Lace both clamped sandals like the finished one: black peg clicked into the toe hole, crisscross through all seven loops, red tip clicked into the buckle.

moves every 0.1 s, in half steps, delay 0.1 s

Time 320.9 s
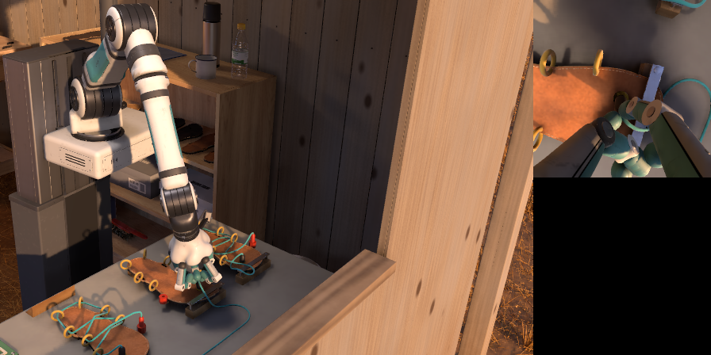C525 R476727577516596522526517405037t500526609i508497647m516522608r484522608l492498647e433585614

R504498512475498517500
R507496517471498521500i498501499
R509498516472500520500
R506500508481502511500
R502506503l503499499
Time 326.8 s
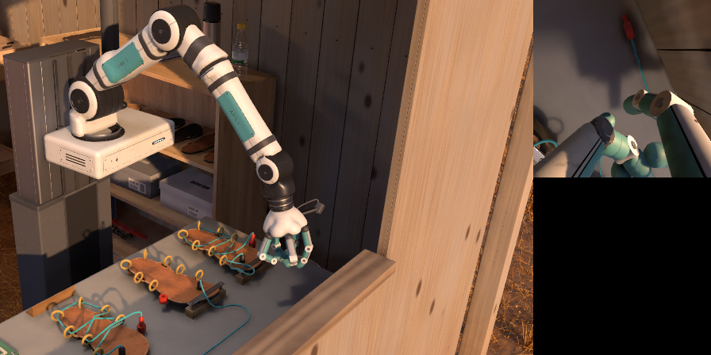C525 R540718584525595483444500417037t500525606i515495646m516522608r484522608l485495646e459592634

R585542509492532489500t500500502
R552558505495518493500t500500502
R526560502498508497500t500500502
R513550501499504498500
R504530499499502498500t500500499
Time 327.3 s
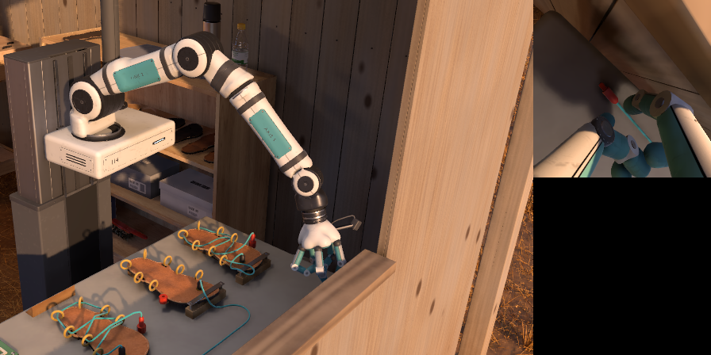C525 R557729586526593474428500430037t500525608i515495646m516522608r484522608l485495646e469605635

Rt500499499
hold
Rt500500499
hold
R496508498t500500501
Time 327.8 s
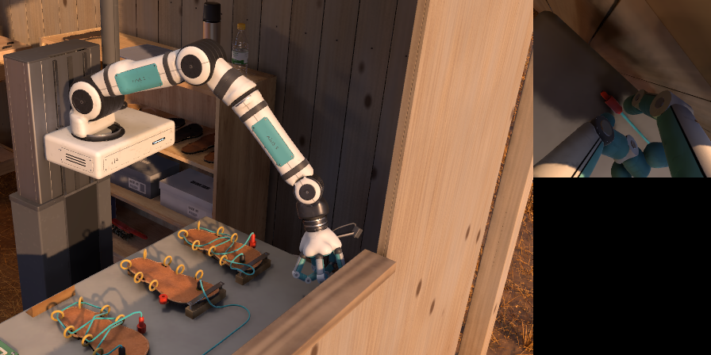C525 R558733586526593473428500431037t500525607i515495646m516522608r484522608l485495646e470608635

R496518498
R498524497t500500502
R498524497500500500500t500500502
R493518500502500503500
R489506505507500507500t500500499
